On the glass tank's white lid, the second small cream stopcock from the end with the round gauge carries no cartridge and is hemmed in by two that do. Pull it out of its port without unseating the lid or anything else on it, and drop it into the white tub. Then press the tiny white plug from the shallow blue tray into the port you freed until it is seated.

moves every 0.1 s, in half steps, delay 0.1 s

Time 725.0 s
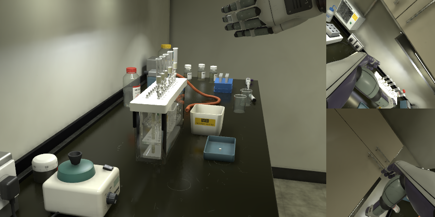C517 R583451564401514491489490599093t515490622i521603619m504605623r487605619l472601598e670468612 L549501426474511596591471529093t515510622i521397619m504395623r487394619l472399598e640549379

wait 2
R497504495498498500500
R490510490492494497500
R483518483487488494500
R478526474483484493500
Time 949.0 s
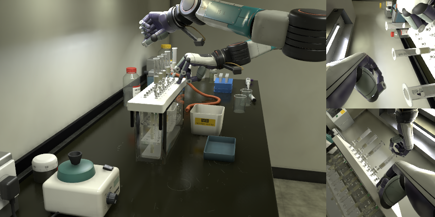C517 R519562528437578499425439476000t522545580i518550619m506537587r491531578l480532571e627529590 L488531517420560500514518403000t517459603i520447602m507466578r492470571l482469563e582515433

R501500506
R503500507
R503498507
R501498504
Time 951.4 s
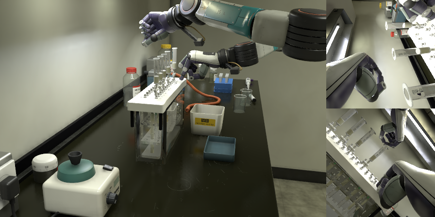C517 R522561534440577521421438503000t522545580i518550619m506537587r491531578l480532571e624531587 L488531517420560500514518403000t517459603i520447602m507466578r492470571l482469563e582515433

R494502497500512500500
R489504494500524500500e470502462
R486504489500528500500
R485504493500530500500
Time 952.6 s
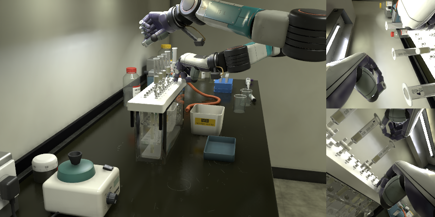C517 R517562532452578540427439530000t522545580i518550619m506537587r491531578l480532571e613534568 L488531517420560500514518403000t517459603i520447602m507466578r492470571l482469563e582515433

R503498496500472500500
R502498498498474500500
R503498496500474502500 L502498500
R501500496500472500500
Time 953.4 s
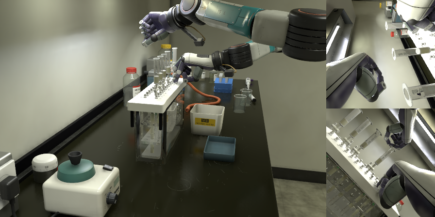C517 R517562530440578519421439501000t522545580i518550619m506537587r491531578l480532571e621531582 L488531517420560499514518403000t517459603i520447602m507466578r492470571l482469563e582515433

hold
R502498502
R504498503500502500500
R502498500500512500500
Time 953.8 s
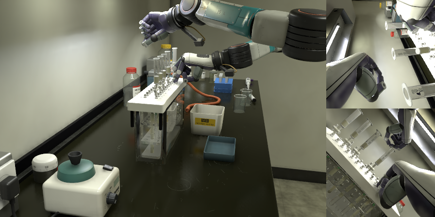C517 R517562530440578519421439501000t522545580i518550619m506537587r491531578l480532571e621531582 L488531517420560500514518403000t517459603i520447602m507466578r492470571l482469563e582515433

R498498498500522500500
R496498497502524500500
R499500496502522500500e478496467
R498500498500516500500
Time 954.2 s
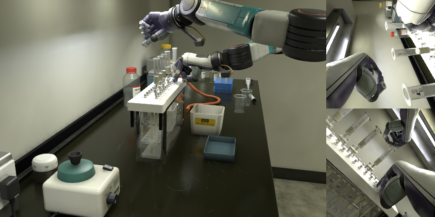C517 R516562530443578528422439512000t522545580i518550619m506537587r491531578l480532571e618532578 L488531517420560500514518403000t517459603i520447602m507466578r492470571l482469563e582515433

R499498496500508500500
R500498498500498500500 L500498500
R502498498500488500500
R504498499500478500500
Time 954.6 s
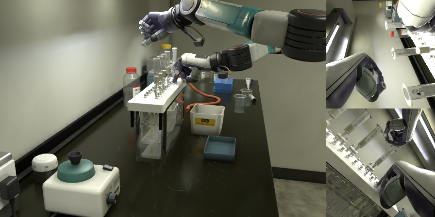C517 R516562530444578529422439515000t522545580i518549619m506537587r491531578l480532571e616532575 L488531517420560499514518403000t517459603i520447602m507466578r492470571l482469563e582515433

R505498497500472500500
R502500498500468500500 L500498500
R500500500500468500500 L500500502
R502498498500470502500
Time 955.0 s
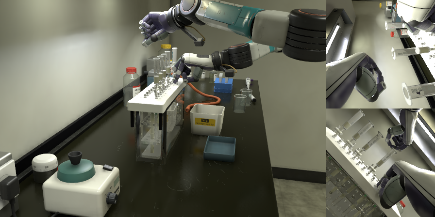C517 R516562529439578517421439497000t522545580i518549619m506537587r491531578l480532571e620531582 L488531516420560499514518403000t517459603i520447602m507466578r492470571l482469563e582515433

R504498499498474502500
R504500499498478500500e513486519
R502498498500484500500
R501498496500492500500
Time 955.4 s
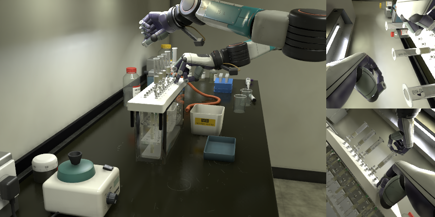C517 R517562528437577505423438483000t522545580i518549619m506537587r491531578l480532571e624530587 L488531517420560500514518403000t517459603i520447602m507466578r492470571l482469563e582515433

hold
hold
R502498500
hold
R502498502500508500500
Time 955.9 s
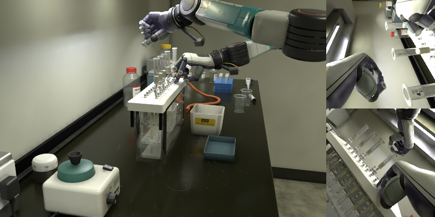C517 R517562528437578504423438482000t522545580i518549619m506537587r491531578l480532571e625529588 L488531517420560500514518403000t517459603i520447602m507466578r492470571l482469563e582515433

R501498504500516500500
R506498503500518500500
R509498504500518500500
R512498500500518500500
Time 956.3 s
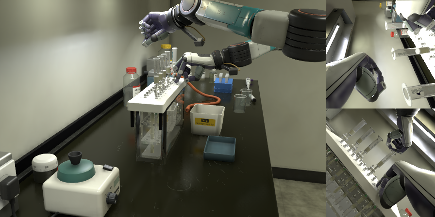C517 R518562529438578510422438490000t522545580i518549619m506537587r491531578l480532571e624530586 L488531517420560500514518403000t517459603i520447602m507466578r492470571l482469563e582515433

R515500497500518500500
R514500490502516500500
R512500488502514500500
R508500489500510500500
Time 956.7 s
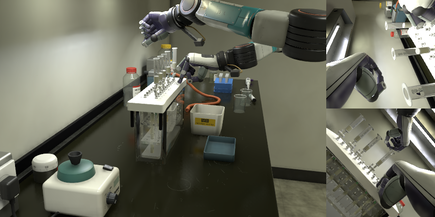C517 R520562528439577519421438500000t522545580i518549619m506537587r491531578l480532571e622532584 L488531517420560500514518403000t517459603i520447602m507466578r492470571l482469563e582515433

R502500490500506500500
hold
R496500499
hold
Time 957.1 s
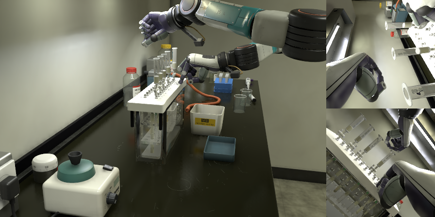C517 R521562527440577521421438503000t522545580i518549619m506537587r491531578l480532571e620532581 L488531517420560500514518403000t517459603i520447602m507466578r492470571l482469563e582515433

R498498500
hold
R494498497
R494498497
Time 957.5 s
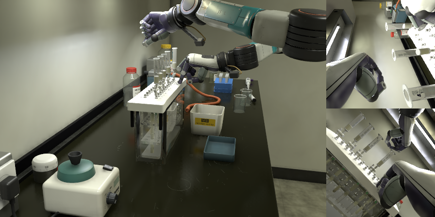C517 R520562527440577521421438503000t522545580i518550619m506537587r491531578l480532571e620532581 L488531517420560500514518403000t517459603i520447602m507466578r492470571l482469563e582515433

hold
hold
R506498503
R509498506 L502498502
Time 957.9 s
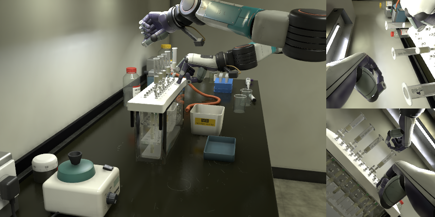C517 R519562526440577521421438503000t522545580i518550619m506537587r491531578l480532571e620532580 L488531516420560499514518403000t517459603i520447602m507466578r492470571l482469563e582515433

R509498504
R506498501
hold
hold
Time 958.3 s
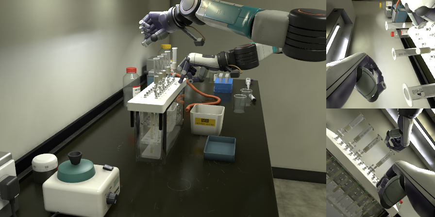C517 R521562527440577521421438503000t522545580i518550619m506537587r491531578l480532571e621532582 L488531517420560499514518403000t517459603i520447602m507466578r492470571l482469563e582515433

hold
hold
R500500500
hold
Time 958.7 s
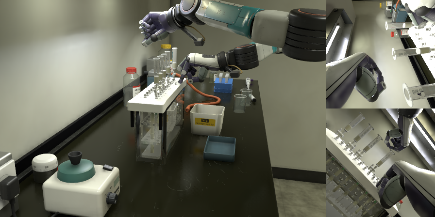C517 R521562527440577521421438503000t522545580i518550619m506537587r491531578l480532571e621532582 L488531517420560500514518403000t517459603i520447602m507466578r492470571l482469563e582515433

hold
hold
R503500494499514504500e487500481
R502500490501528506500
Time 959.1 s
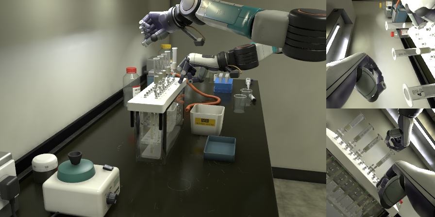C517 R521562528440577522422438504000t522545580i518550619m506537587r491531578l480532571e621532581 L488531517420560500514518403000t517459603i520447602m507466578r492470571l482469563e582515433

R499500486503532507500
R499500486501530504500
R497498493502518502500 L502498500
R496498501 L499500504
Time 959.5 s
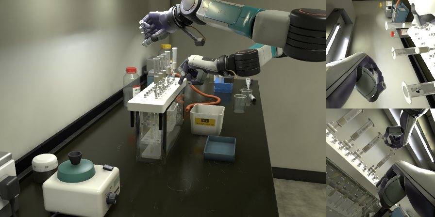C517 R520562525443575535427435521000t522545580i518550619m506537587r491531578l480532571e615535571 L488531516420560499514518403000t517459603i520447602m507466578r492470571l482469563e582515433

R497498504500502500500
R498498502
R498498502 L502498498
R496500499
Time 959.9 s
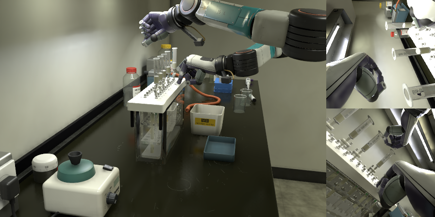C517 R519562526444575536427435522000t522545580i518550619m506537587r491531578l480532571e614535570 L488531517420560500514518403000t517459603i520447602m507466578r492470571l482469563e582515433

hold
R498498500
hold
R500498500
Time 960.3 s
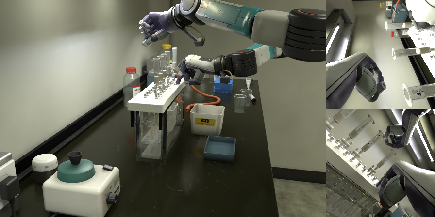C517 R519562526444575536427435522000t522545580i518550619m506537587r491531578l480532571e614535569 L488531517420560500514518403000t517459603i520447602m507466578r492470571l482469563e582515433

R502498500
R506498503
R507496507500496500500
R506496509498492498500
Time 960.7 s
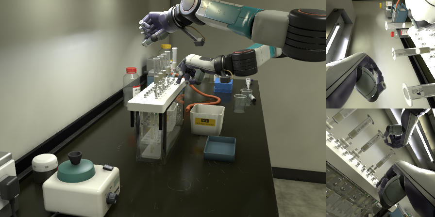C517 R519562526444575536427435521000t522545580i518550619m506537587r491531578l480532571e614535570 L488531517420560500514518403000t517459603i520447602m507466578r492470571l482469563e582515433

R504496513499490496500
R500494512499492496500
R501496508
R502498502500498500500
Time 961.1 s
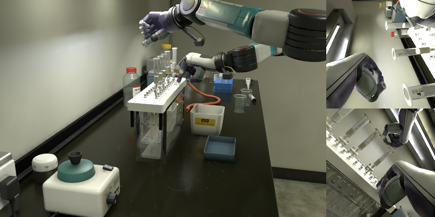C517 R519561529444576532424437517000t522545580i518550619m506537587r491531578l480532571e616534575 L488531517420560500514518403000t517459603i520447602m507466578r492470571l482469563e582515433

hold
hold
R492496497498496498500
R485492493499492496500
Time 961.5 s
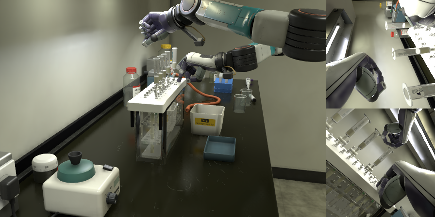C517 R519561529444577531424437516000t522545580i518550619m506537587r491531578l480532571e617534575 L488531517420560500514518403000t517459603i520447602m507466578r492470571l482469563e582515433

R483492493500490498500
R483498493500492500500e496490497
R487502495500494500500
R491504496500494500500
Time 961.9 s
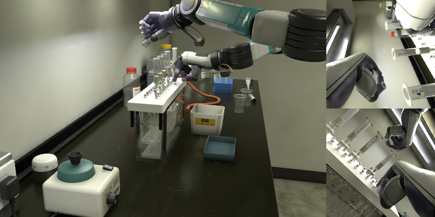C517 R515560527443577527422438512000t522545580i518550619m506537587r491531578l480532571e616532575 L488531517420560500514518403000t517459603i520447602m507466578r492470571l482469563e582515433

R494506497
R498508500
R500504500
R502502500
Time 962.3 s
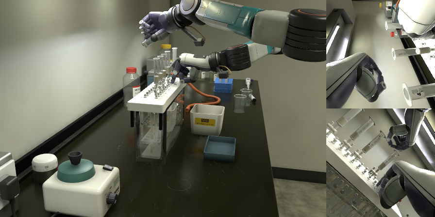C517 R514562527443578526422439510000t522545580i518550619m506537587r491531578l480532571e616532574 L488531517420560500514518403000t517459603i520447602m507466578r492470571l482469563e582515433

R504502499500496500500
R504500499500492500500
R505500497500490500500
R505500497500488500500
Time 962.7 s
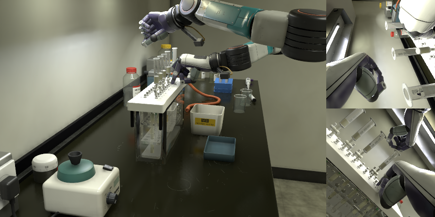C517 R515562526441578523421439506000t522545580i518550619m506537587r491531578l480532571e617533576 L488531517420560500514518403000t517459603i520447602m507466578r492470571l482469563e582515433

R503500496500486500500
R501498496500486500500
R503498496500488500500
R503498496500490500500
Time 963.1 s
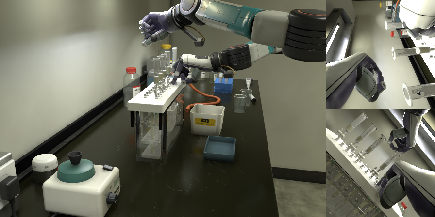C517 R515562525440578518421439499000t522545580i518550619m506537587r491531578l480532571e619532579 L488531517420560499514518403000t517459603i520447602m507466578r492470571l482469563e582515433

hold
hold
L502500502
hold
hold
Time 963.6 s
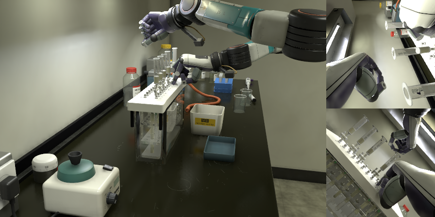C517 R515562525439578516421439496000t522545580i518550619m506537587r491531578l480532571e619532580 L488531517420560499514518403000t517459603i520447602m507466578r492470571l482469563e582515433

hold
R504500501500496500500
R506500501500494500500
R504498501500492500500 L502498500
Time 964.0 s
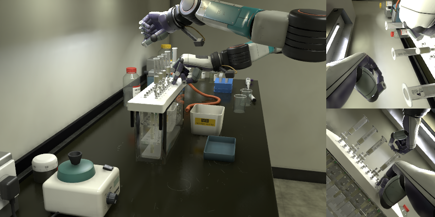C517 R515562525439578515421439496000t522545580i518550619m506537587r491531578l480532571e620532580 L488531517420560500514518403000t517459603i520447602m507466578r492470571l482469563e582516433

R502498498500490500500
R503498496500490500500
R504500499500492500500
hold
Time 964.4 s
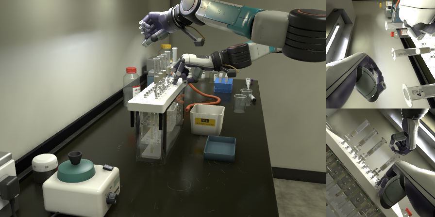C517 R516562525438578511422439490000t522545580i518550619m506537587r491531578l480532571e621532583 L488531517420560500514518403000t517459603i520447602m507466578r492470571l482469563e582516433

R500498502500502500500
R499494504500508500500e495492495
R503488507500510500500
R506486513500510500500 L502498500
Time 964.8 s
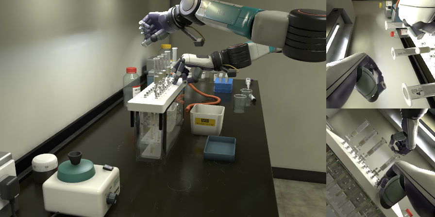C517 R516562525438578512421439491000t522545580i518550619m506537587r491531578l480532571e621531583 L488531516420560499514518403000t517459603i520447602m507466578r492470571l482469563e582515433

R512488523500512500500
R522488524500512500500
R533488520500510500500 L502498502
R528492515500508500500 L502498500
